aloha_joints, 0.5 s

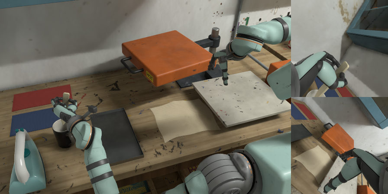R joints 153 37 -89 99 -105 99 -118, 398 77 317, 0 0 -100, 100 0 0, 81, tips 13 -10 103, 18 89 104, 3 90 105. L joints 12 52 34 103 32 -37 110, 550 590 233, 97 -23 -6, -23 -94 -26, 10, tips 14 -23 91, 15 -53 92, 5 -38 52. Torso joints 186. Camera -271 556 832, 75 -24 -61, -32 -95 -1
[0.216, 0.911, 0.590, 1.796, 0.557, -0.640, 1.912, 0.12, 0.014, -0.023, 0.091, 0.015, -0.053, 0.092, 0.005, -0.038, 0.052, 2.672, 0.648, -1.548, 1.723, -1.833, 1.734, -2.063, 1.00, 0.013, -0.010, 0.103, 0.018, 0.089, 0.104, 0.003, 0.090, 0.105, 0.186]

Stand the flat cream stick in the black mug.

[0.293, 0.794, 0.620, 1.767, 0.448, -0.620, 1.933, 0.00, 0.013, -0.029, 0.088, 0.017, -0.043, 0.087, 0.005, -0.038, 0.052, 2.672, 0.648, -1.548, 1.724, -1.833, 1.735, -2.063, 1.00, 0.013, -0.010, 0.103, 0.018, 0.089, 0.104, 0.003, 0.090, 0.105, 0.186]
